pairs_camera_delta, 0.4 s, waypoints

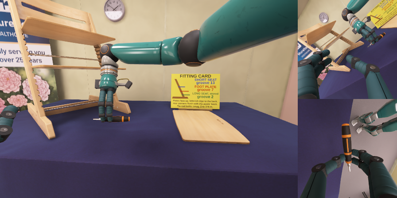R -141 63 419, 2 99 -17, 13 -17 -98, 11, tips 0 -12 144, 12 16 147, -12 16 146. L -258 18 221, 1 -24 97, 71 69 16, 38, tips 0 6 144, 12 -51 147, -12 -48 147. Base. Head -46 12. Camera 288, 0 -98 -20

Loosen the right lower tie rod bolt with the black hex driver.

R: position x=-30 y=-25 z=-26 rotation rx=-9.4 ry=+23.4 rz=+5.3 grip=-11 thumb thumb_x=+0 thumb_y=+30 thumb_z=-19 index index_x=+0 index_y=-28 index_z=-14 middle middle_x=+0 middle_y=-26 middle_z=-12 | L: position x=+0 y=+1 z=-1 rotation rx=+0.0 ry=+0.1 rz=+0.0 grip=+1 thumb thumb_x=+0 thumb_y=+1 thumb_z=+1 index index_x=+0 index_y=+0 index_z=+0 middle middle_x=+0 middle_y=+0 middle_z=+0 | base forward=+0 left=+0 turn_left=+0.0 | head pan=+0.1 tilt=+0.0
